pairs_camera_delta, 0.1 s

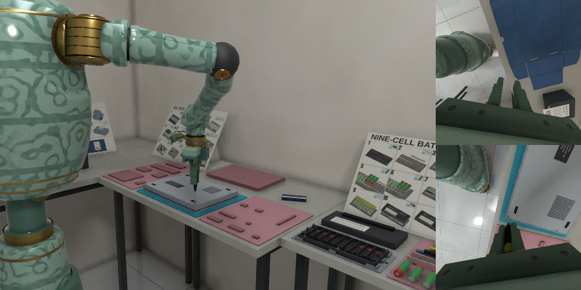R -77 117 1226, -3 97 23, 28 -21 94, 12. L -763 -12 1389, -1 97 23, -25 -22 94, 22. Base. Camera 506, 1 -97 -22

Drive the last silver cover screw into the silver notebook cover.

R: position x=+0 y=+0 z=+0 rotation rx=+0.0 ry=-0.2 rz=-0.1 grip=-12 | L: position x=+0 y=+0 z=+0 | base forward=+0 left=+0 turn_left=+0.0
